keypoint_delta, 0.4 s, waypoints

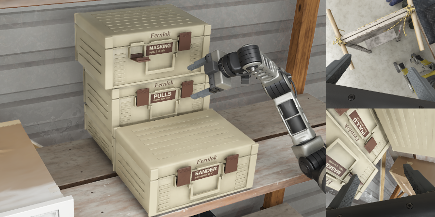R 126 644 1480, -69 58 42, 12 67 -73, 86. L 483 717 945, -28 96 -7, 19 13 97, 110. Camera 2155, 2 45 89, 100 -5 0

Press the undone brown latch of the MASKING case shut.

R470507536496422508451445532 L500500500
